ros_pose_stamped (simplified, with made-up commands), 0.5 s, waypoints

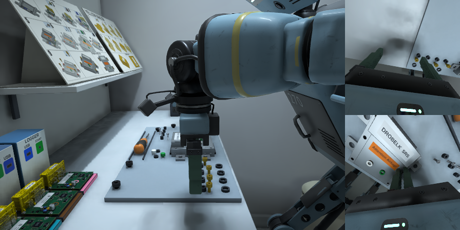R 459 -45 51, 1 1 -100, 86 -51 0, 8. L 448 327 93, 0 0 -100, 1 -100 0, 101. Base. Camera 451 759 308, 8 -97 -23, -100 -7 -4
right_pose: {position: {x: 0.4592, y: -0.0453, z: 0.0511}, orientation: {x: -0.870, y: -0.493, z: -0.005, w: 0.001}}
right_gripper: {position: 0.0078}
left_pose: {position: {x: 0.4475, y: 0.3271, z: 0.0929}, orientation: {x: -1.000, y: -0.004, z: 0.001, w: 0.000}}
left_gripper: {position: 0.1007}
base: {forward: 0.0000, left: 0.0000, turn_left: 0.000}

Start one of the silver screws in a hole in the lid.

right_pose: {position: {x: 0.4581, y: -0.0464, z: 0.0515}, orientation: {x: -0.999, y: 0.036, z: -0.001, w: 0.000}}
right_gripper: {position: 0.0000}
left_pose: {position: {x: 0.4472, y: 0.3271, z: 0.0937}, orientation: {x: -1.000, y: -0.004, z: 0.000, w: -0.001}}
base: {forward: 0.0000, left: 0.0002, turn_left: 0.000}
